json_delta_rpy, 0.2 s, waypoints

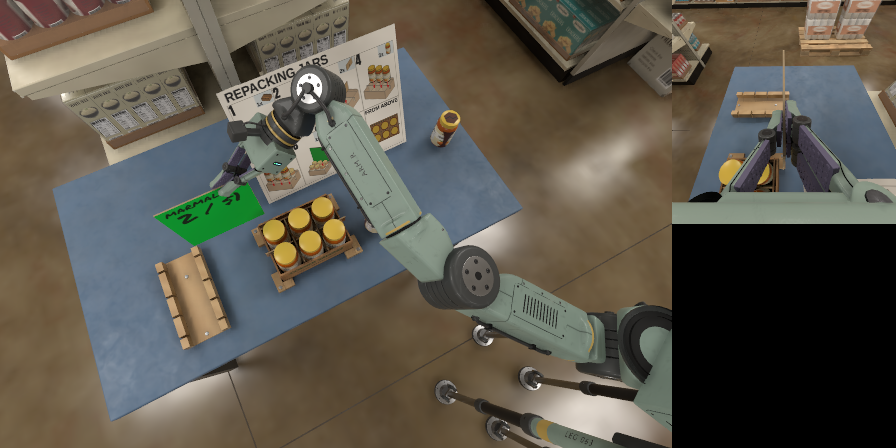R 952 246 259, 31 75 -58, 92 -39 -2, 2. Base. Camera 621 321 823, 21 -25 -94, -76 -65 0

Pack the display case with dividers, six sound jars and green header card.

{"arm": {"position": {"x": 0.6, "y": 1.1, "z": -1.0}, "rotation": {"roll": -0.1, "pitch": 0.0, "yaw": 0.0}, "grip": 0.00}, "base": {"forward": -3.6, "left": -9.6, "turn_left": 0.0}}
